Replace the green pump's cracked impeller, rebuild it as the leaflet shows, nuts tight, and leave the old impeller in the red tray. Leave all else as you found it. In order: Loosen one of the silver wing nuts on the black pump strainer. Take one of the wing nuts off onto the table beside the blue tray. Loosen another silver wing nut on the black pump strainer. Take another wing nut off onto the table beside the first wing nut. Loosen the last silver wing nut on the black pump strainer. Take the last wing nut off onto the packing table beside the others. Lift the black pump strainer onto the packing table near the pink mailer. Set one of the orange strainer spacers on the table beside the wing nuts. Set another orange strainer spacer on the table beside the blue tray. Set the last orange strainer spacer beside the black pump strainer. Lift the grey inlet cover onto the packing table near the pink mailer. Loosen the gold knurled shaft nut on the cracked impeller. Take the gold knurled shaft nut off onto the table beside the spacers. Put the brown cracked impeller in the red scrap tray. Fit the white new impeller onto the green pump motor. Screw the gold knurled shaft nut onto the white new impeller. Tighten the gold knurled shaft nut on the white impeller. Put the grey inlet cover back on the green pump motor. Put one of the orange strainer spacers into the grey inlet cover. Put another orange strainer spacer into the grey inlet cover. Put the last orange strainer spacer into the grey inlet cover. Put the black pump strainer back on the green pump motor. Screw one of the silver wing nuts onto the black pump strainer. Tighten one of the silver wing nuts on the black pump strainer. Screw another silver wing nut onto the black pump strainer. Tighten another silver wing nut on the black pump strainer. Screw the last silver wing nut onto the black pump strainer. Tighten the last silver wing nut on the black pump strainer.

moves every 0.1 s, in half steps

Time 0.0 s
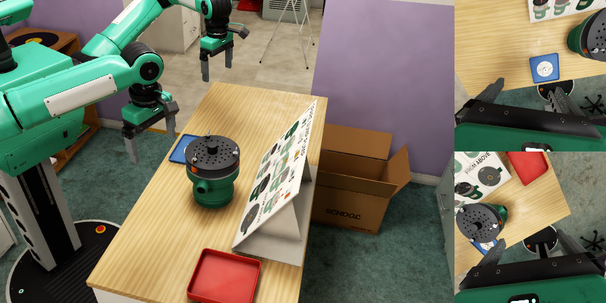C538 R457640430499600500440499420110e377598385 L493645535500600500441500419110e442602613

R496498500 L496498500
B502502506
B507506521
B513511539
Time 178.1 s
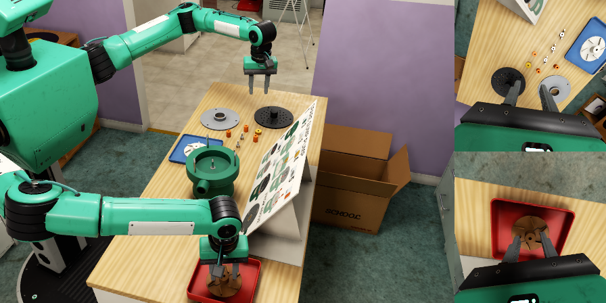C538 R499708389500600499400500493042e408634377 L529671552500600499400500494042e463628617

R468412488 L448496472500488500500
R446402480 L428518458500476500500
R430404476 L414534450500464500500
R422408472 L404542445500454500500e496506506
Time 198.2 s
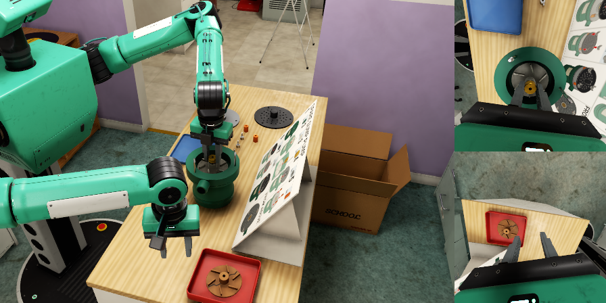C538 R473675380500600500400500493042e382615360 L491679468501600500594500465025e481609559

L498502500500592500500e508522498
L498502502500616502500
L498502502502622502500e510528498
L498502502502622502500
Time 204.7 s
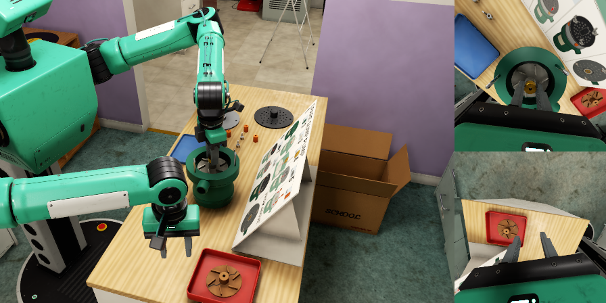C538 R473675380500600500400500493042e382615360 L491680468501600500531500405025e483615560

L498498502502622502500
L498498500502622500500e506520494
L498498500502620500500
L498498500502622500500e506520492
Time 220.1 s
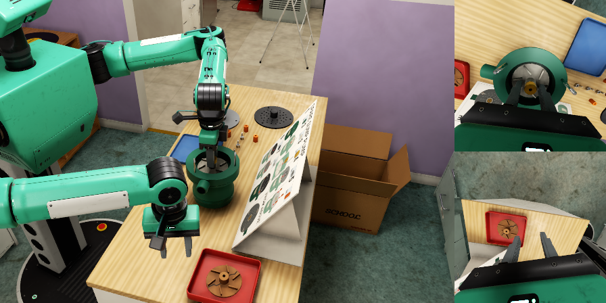C538 R473675380500600500400500493042e382615360 L491680468500600500504500600037e486629560

L498498500500380500500
L498498500500378498500
L498498502500380498500e498488498
L498496502500380498500
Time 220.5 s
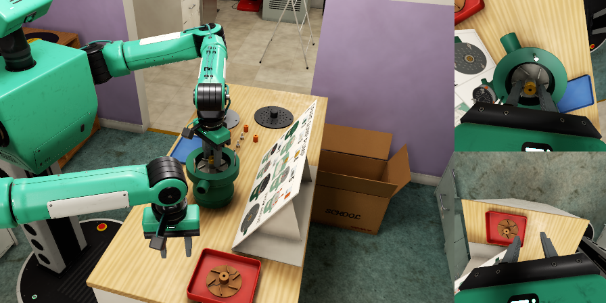C538 R473675380500600500400500493042e382615360 L491680468500600500426500568037e486626560

L498498502498378498500
L498498500498378500500e498490496
L500498502498378500500
L498498502500378500500e498486494
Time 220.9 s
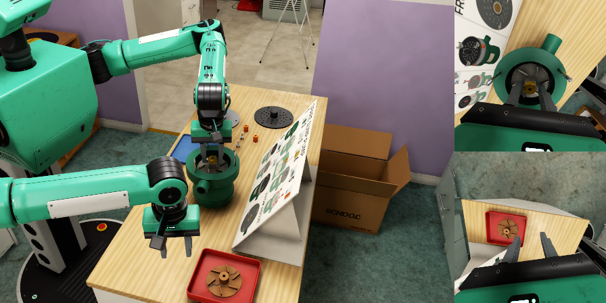C538 R473675380500600500400500493042e382615360 L491680468500600500401500486037e485623560

L498500502500378498500
L498498500500378498500e496482494
L498498502498380500500
L498496502498378500500e496484496
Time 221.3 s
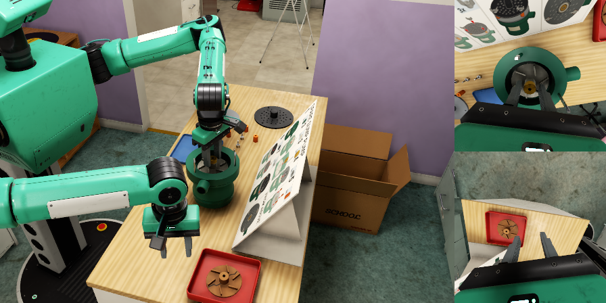C538 R473675380500600500400500493042e382615360 L491680468500600500447500415037e484620560

L500498502498386498464
L498498502500424498500
L496500500500466500500
L496500500500490500500
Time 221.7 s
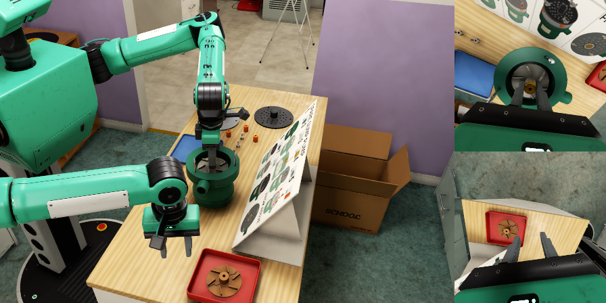C538 R473675380500600500400500493042e382615360 L491680468501600500501500400025e484618560

hold
hold
L496500500500550502500e502506496
L498500500502598502500
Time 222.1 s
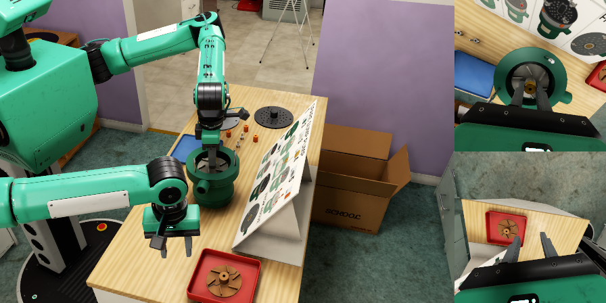C538 R473675380500600500400500493042e382615360 L491680468501600500490500400025e484618560

L498500500502622502500
L496500500502624502500e506522496
L496500500500626500500
L496500500500626500500e504516496
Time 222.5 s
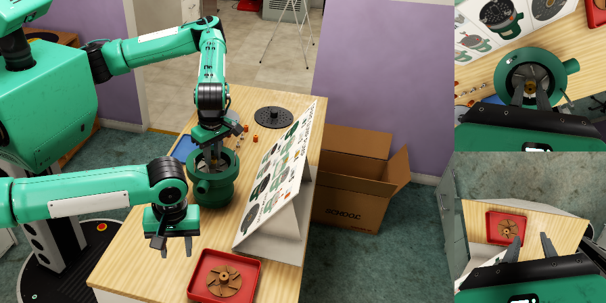C538 R473675380500600500400500493042e382615360 L491680468500600500418500443025e485622560

L496500500502624502500
L496500500502626502500
L498500500502624502500e504518496
L498500500500624502500
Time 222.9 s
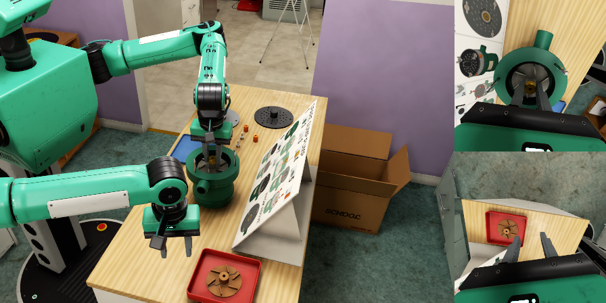C538 R473675380500600500400500493042e382615360 L491680468500600500404500528025e485625560

L498498500500624502500e504516494
L498498500500626502500
L498498500500624502500e502512498
L498498500502622500500
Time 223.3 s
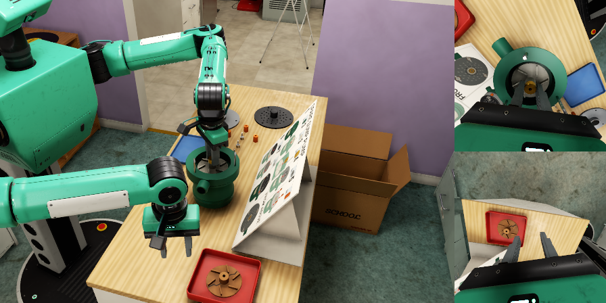C538 R473675380500600500400500493042e382615360 L491680468500600500461500592024e486628560

L498498500502622500500
L498498500502624500500e504516492
L498498500502622502500
L498498500502624502500e502508494
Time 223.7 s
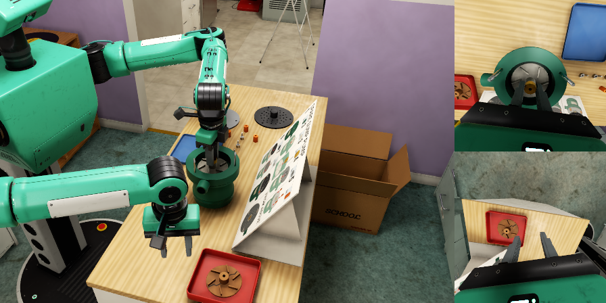C538 R473675380500600500400500493042e382615360 L491680468500600500546500589024e486631560

L498498500500624500500
L498498500500614500500
L498498500500574500500
L498498502500492500500
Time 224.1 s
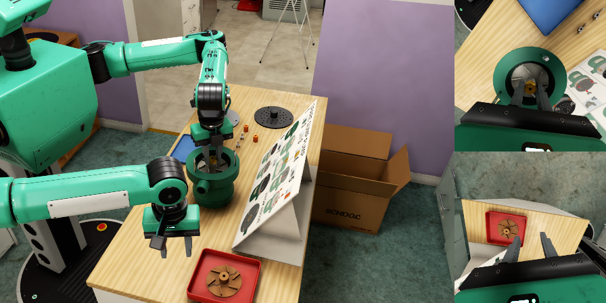C538 R473675380500600500400500493042e382615360 L491680468500600500594500535025e487633560

hold
hold
hold
hold
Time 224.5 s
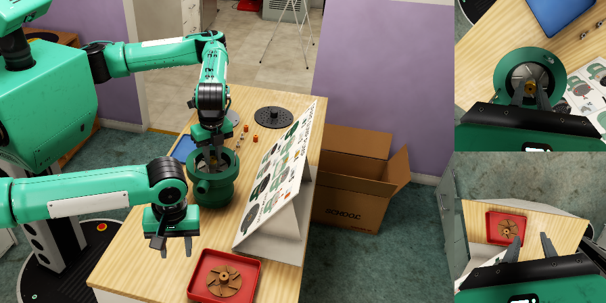C538 R473675380500600500400500493042e382615360 L491680468500600500588500547025e487633560

L498498502500498500518
hold
hold
hold
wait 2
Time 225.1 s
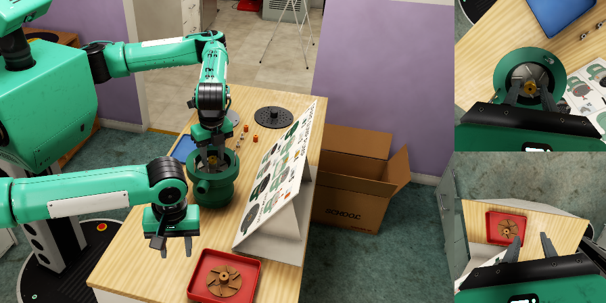C538 R473675380500600500400500493042e382615360 L491680468500600500588500548043e487633560

L498476500
L498452502e496472498
L498432512500490498500
L498432528500476498527
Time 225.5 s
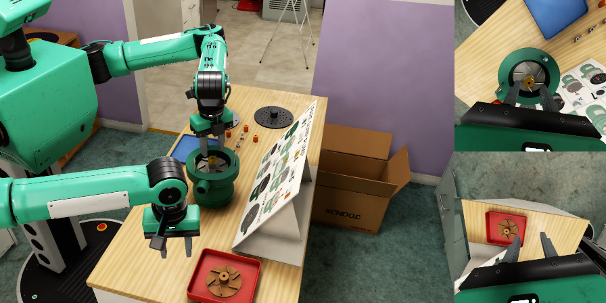C538 R473675380500600500400500493042e382615360 L491670469501600500585499552043e486628561

L498448556500458500500
L500472582500440500500
L503490608500418500500e481496598
L503496620498402500500e473500610
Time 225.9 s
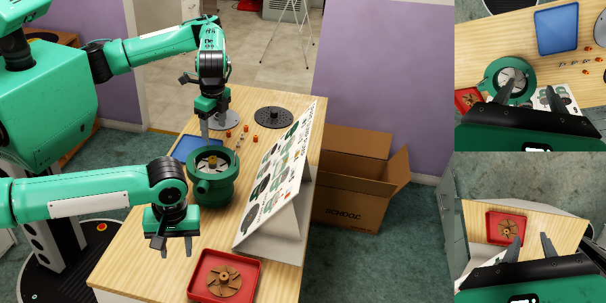C538 R473675380500600500400500493042e382615360 L492665487501600500550500586070e483625575

L501502620498394500500e467506610
L499510612500392500500e465512598
L499518602502390500500e462514590
L501524598500390500500e458518586
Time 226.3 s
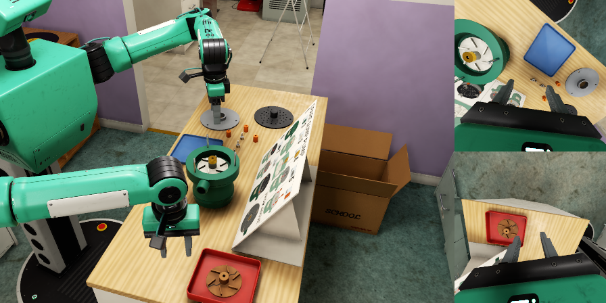C538 R473675380500600500400500493042e382615360 L492668510501600500475501597070e476627598

L500532594500390500500e458522576
L498536590500390500500e456524572
L498542586500390500500e454526568
L500544586500390500500e452528564
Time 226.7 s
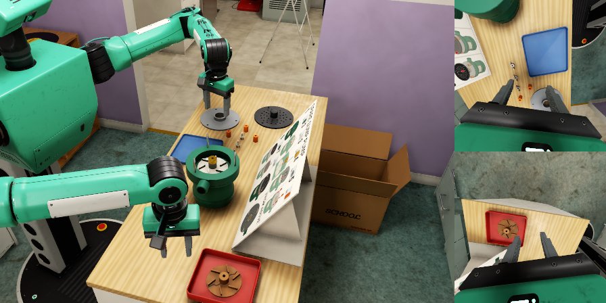C538 R473675380500600500400500493042e382615360 L493677529501600499413501549070e466632615

L500546586500390500500
L498546588500392500500
L498550592500390500500
L501550596500390500500
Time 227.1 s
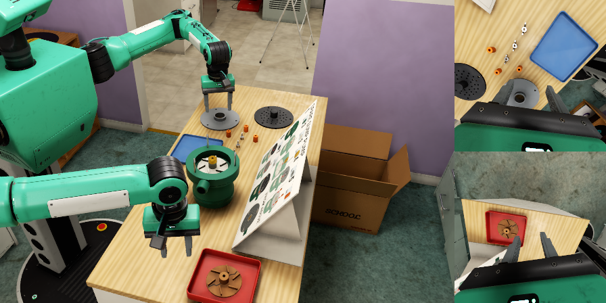C538 R473675380500600500400500493042e382615360 L494687548501600500404500473070e453639629

L501556604500390500500
L499558608500396500500
L499558600500412500500
L498556586502432500500
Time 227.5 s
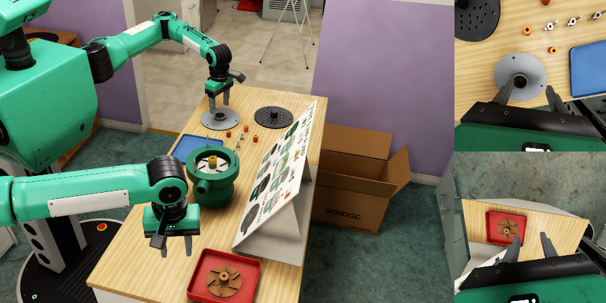C538 R473675381500600500400500493042e382615360 L494700569500600499443500418070e437645641

L498546556502460500500
L498534530500480498500
L498516510500494498500
L498504502
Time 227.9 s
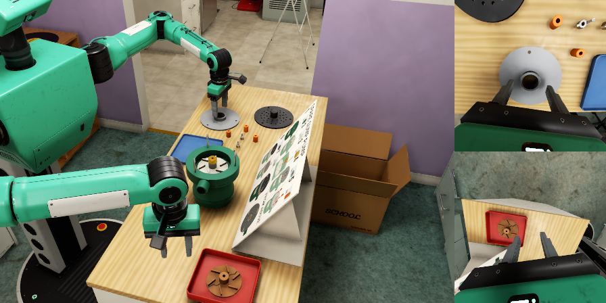C538 R473675380500600500400500493042e382615360 L494706575501600500455500410070e431646644

hold
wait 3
L496498498
L496498496
hold
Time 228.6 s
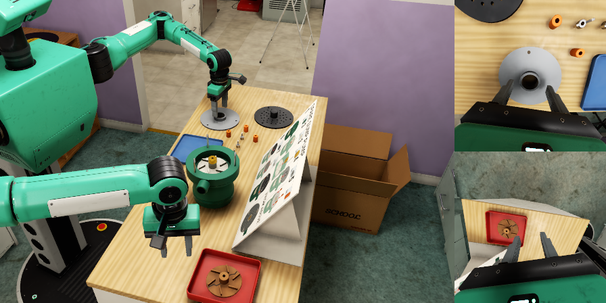C538 R473675381500600500400500493042e382615360 L494706575501600500455500411070e432646644

hold
L498496500
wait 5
L496510500
L496524500500500502500
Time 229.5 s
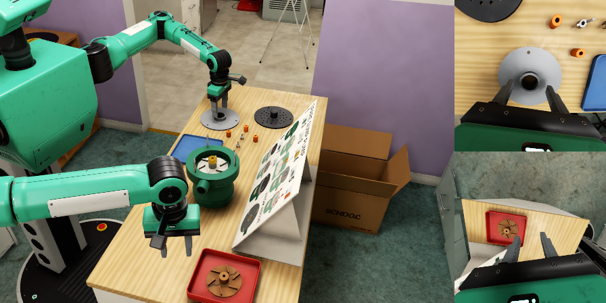C538 R473675380500600500400500493042e382615360 L494708575501600500455500411070e432646643

L498532500
L498532500
L498526500
L496516500
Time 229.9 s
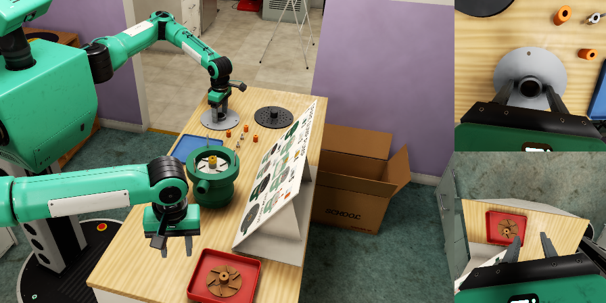C538 R473675381500600500400500493042e382615360 L494714575500600500455500411070e433646643

hold
hold
L498500500500500500460
L498500500500500500460
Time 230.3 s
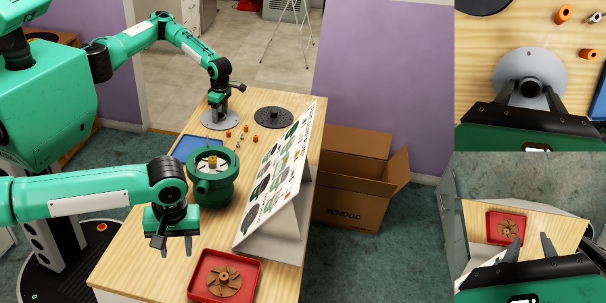C538 R473675380500600500400500493042e382615360 L494714575500600500455500411055e432646643

L498500500500500500460
L498502500500500500460
L498500500500500500490
L498500500500500500490
L498500500500498500490
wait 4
L498484498
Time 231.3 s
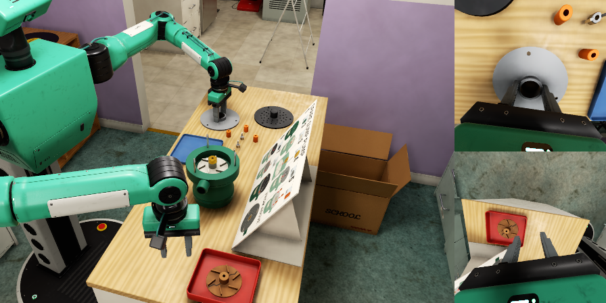C538 R473675380500600500400500493042e382615360 L494714575500600500455499410048e432646643

L498466494
L498442480
L496424462
L496416436
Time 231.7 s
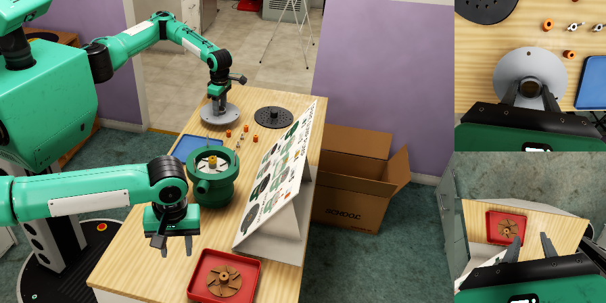C538 R473675381500600500400500493042e382615360 L494702570500600499456499410048e434645642

L498416412
Re504502502 L497418398502502500500e582472448
L495418394e586462438
L495414394e582456434
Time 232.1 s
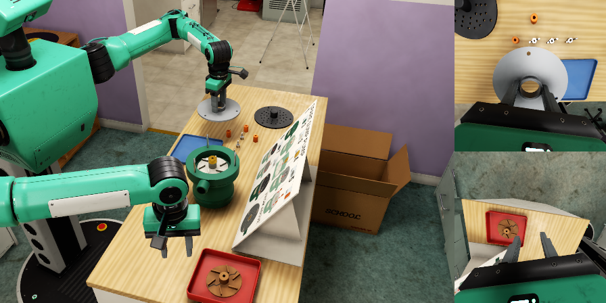C538 R473675380500600500400500493042e382615360 L494686549500600501455500411048e449640632

L493418396e578456428
L495420396
L495424394
L495432386
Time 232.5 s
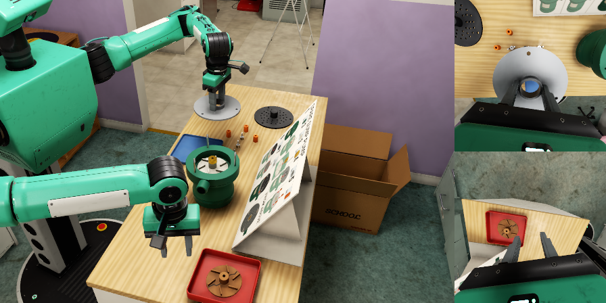C538 R473675381500600500400500493042e382615360 L493670527499600500455500411048e464631617

L495442380
L495458376e557454392
L495470374e551460386
L495480372498502498500e545470384
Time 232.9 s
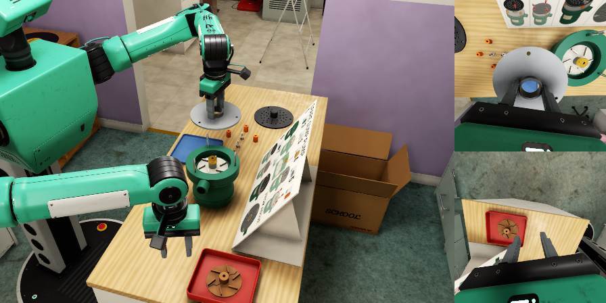C538 R473675380500600500400500493042e382615360 L492662501499600501455500411048e476622594

L493488370e539476380
L493492376e531482380
L495492384e521482386
L496496406
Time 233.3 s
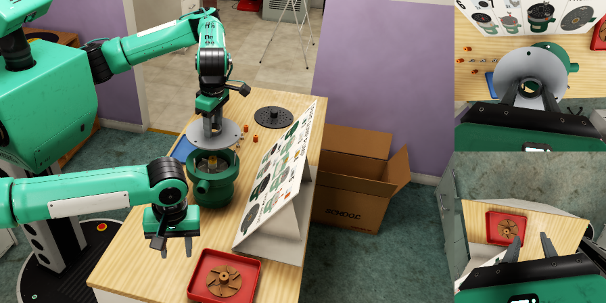C538 R473675380500600500400500493042e382615360 L491661476499600500454500411048e482617570

L496500430
L498512462
L500518484
L500514498
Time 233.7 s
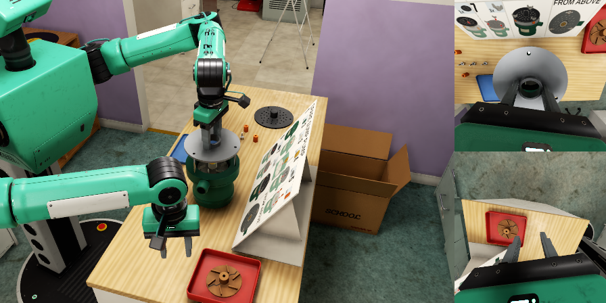C538 R473675380500600500400500493042e382615360 L491664468500600500454500411048e483617560

hold
hold
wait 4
L498498504
hold
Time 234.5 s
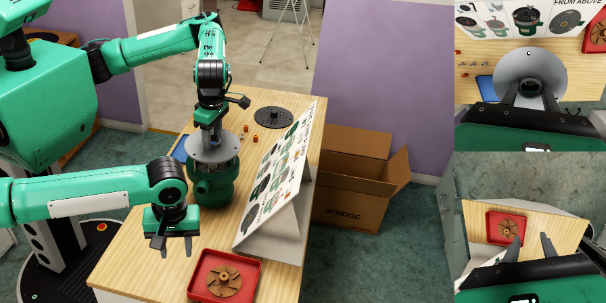C538 R473675380500600500400500493042e382615360 L491664468500600500454500411048e484618560

hold
hold
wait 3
L498504500
L496514498500500498500
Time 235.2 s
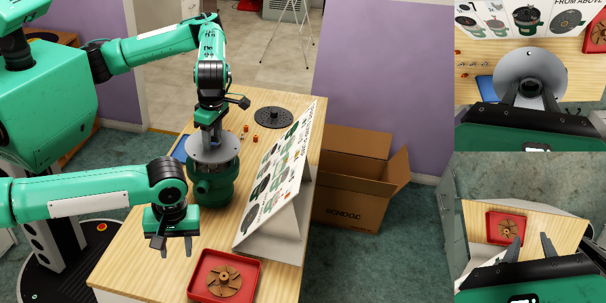C538 R473675380500600500400500493042e382615360 L491666468500600500454500411048e484618560

L496516498
L498512500
hold
L498500502
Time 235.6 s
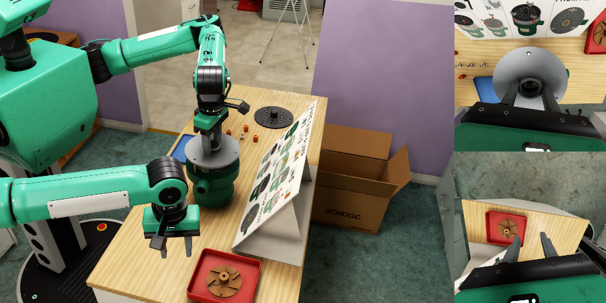C538 R473675380500600500400500493042e382615360 L491668468500600500454500411048e484620560

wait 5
L496498502
L496504502
L498508502
L498508502
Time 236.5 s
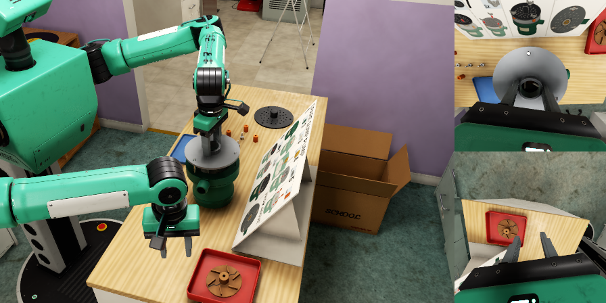C538 R473675380500600500400500493042e382615360 L491670468500600500454500411048e484620560

L498508500
L498508500
L498508502
L498508502
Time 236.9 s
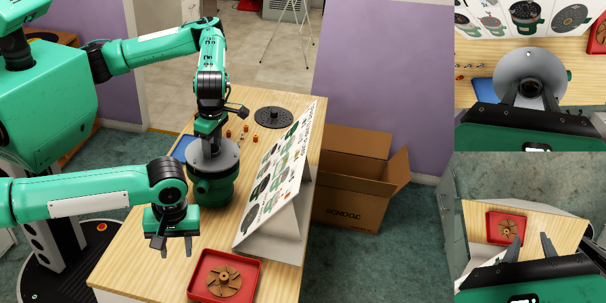C538 R473675380500600500400500493042e382615360 L491672468500600500454500411048e485622560

L498508502
L498508500
L496508500
L496508502
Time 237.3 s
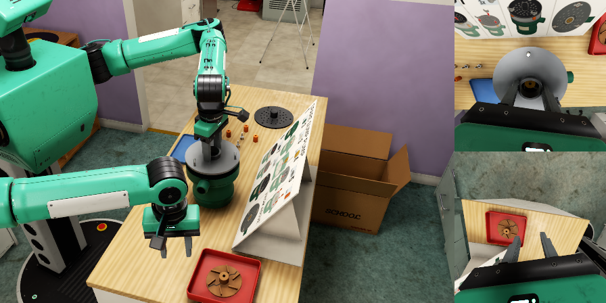C538 R473675380500600500400500493042e382615360 L491675468500600500454500411048e485623560

L498508502
L498508502
L498508500e500500498
L498508502
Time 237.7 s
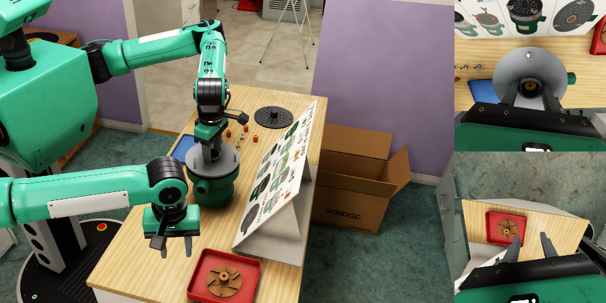C538 R473675380500600500400500493042e382615360 L491677468500600500454500411048e485624561

L498508502
L498508500
L498506500
hold
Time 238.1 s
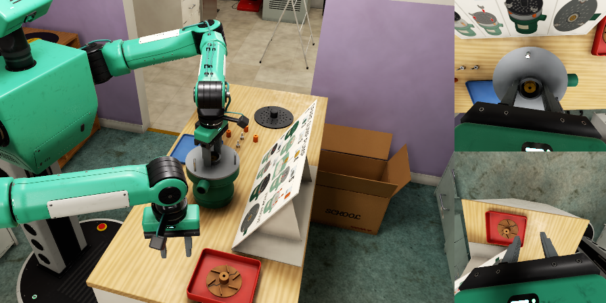C538 R473675380500600500400500493042e382615360 L491679468500600499454500411048e485624561

hold
L498500502502500500522
hold
hold
